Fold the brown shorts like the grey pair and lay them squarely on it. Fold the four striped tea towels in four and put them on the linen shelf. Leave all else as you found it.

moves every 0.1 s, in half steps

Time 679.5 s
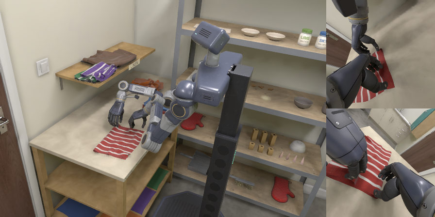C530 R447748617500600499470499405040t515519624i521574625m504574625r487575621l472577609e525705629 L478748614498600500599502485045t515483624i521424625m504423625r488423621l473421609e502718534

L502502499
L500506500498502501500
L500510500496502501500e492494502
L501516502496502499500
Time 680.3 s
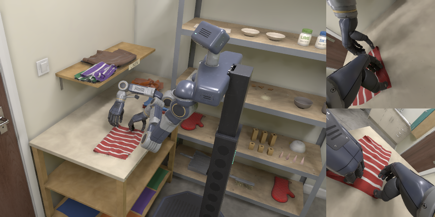C530 R447748617500600499470498405040t515519624i521574625m504574625r487575621l472577609e525705629 L478755615498600495598501481045t515483624i521424625m504423625r488423621l473421609e502718534

L502512499498500501500
L502508499
L501506498
hold
Lt501500500i500499500
Lt501496500i500503500m500504500r500504500l500504500
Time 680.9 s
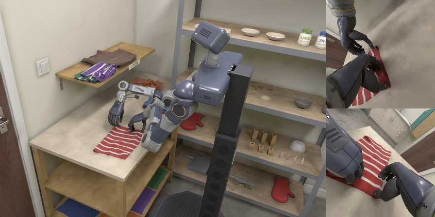C530 R447747617500600499470498405040t515519624i521574625m504574625r487575621l472577609e525705629 L478755615498600495598501481045t514484624i521424625m504424625r488423621l473421609e502718534

Lt501488500i500511500m500511500r500512500l500511500
Lm500512500l500511500
Lt501498500i500501500m500501500r500504500l500504500
L501506498t501491498i500501499m500501499r500503500l500504500
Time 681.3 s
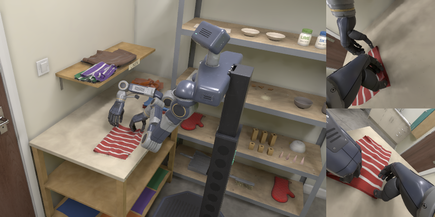C530 R447747617500600499470498405040t515519624i521574625m504574625r487575621l472577609e525705629 L478755615498600495598501481031t514479625i521433625m504433625r488434621l473431609e502718534

Lt502485497i500504499m500502499r500503500l500504500
Lt502481496i500508498
Li500506499m500504500
L503504497i500504500m500503500r500502500l500502500
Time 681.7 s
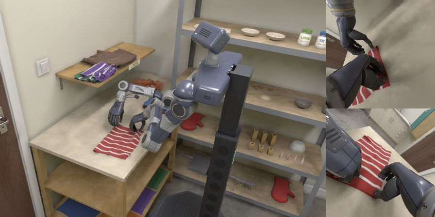C530 R447748617500600499470498405040t515519624i521574625m504574625r487575621l472577609e525705629 L478756615498600495598501481013t516464621i521438623m504434624r488437621l473435609e502718534

Lm500503500
L507504496t500498500i500503500m500503500r500502500l500502500
L508504498t500498500m500504500r500502500l500502500
L508504498t500498500i500503499r500503500l500502500
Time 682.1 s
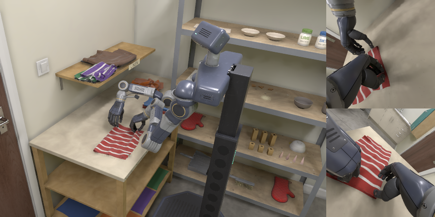C530 R447747617500600499470499405040t515519624i521574625m504574625r487575621l472577609e525705629 L478756615497600495598502481007t516460621i521440624m504436624r488439621l472437609e503718534

Ll500503500
L507504496t500502501i500501500
Lt499505502i500499501r500501500
Lt499506502i500498501r500501500
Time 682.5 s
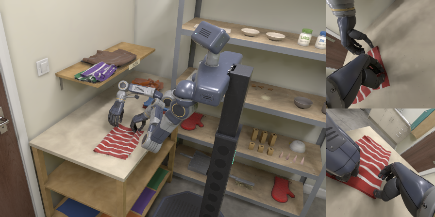C530 R447748617500600499470499405040t515519624i521574625m504574625r487575621l472577609e525705629 L479756614497600495598502481007t516461622i521441624m504438624r488441621l472440609e503718534

Lt499505502i500498501m500501501r500502500l500501500
Lt500504502
Lt500504501i500498501
Lt500503501l500501500
Lr500501500
Ll500501500
L503504497
